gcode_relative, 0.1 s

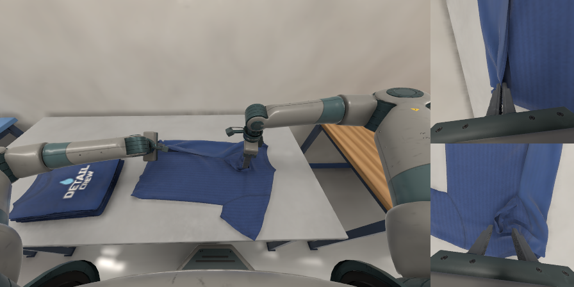R 524 -141 882, 6 -3 -100, 99 -15 6, 55. L 643 289 836, 64 0 -77, -77 -1 -64, 3. Base. Head 0 48. Camera 134 1 1433, 67 0 -75, 0 -100 0

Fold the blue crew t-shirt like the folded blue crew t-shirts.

T1 G91 G1 X0.8 Y-2.3 Z0.3 A0.4 B0.5 C0.5 S54.6
T2 G91 G1 X0.0 Y0.0 Z0.0 A0.0 B0.0 C0.0 S3.7
